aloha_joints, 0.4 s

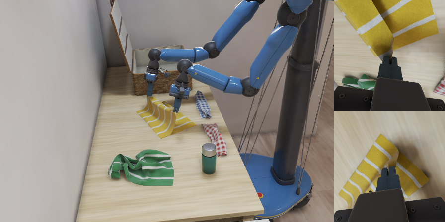R joints -8 36 64 5 -86 25, 688 -113 109, 22 12 -97, -27 -95 -18, 3. L joints -18 17 96 -12 -102 -93, 561 110 119, 24 13 -96, -93 30 -19, 3. Torso joints 716. Base. Camera 682 1451 926, -5 -86 -52, -99 9 -6
[-0.306, 0.297, 1.676, -0.204, -1.774, -1.619, 0.03, -0.135, 0.629, 1.109, 0.089, -1.497, 0.436, 0.03, 0.716, 0.000, 0.000, 0.000]

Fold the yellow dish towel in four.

[-0.326, 0.236, 1.658, -0.115, -1.793, -1.570, 0.06, -0.134, 0.569, 1.125, 0.048, -1.562, 0.433, 0.04, 0.716, 0.000, 0.000, 0.000]
